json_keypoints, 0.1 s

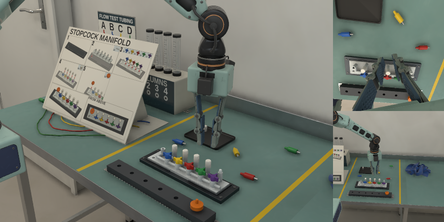R 500 -248 87, -1 0 -100, 34 -94 0, 22. Base. Camera -179 -740 520, 67 62 -40, 68 -73 -1
{"arm": {"points": [501.1, -247.6, 207.1, 492.5, -227.9, 87.2, 507.0, -267.4, 87.0]}, "base": [0.0, 0.0, 0.000]}

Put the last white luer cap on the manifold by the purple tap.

{"arm": {"points": [534.0, -221.1, 204.2, 517.8, -206.8, 84.3, 549.1, -235.1, 84.1]}}
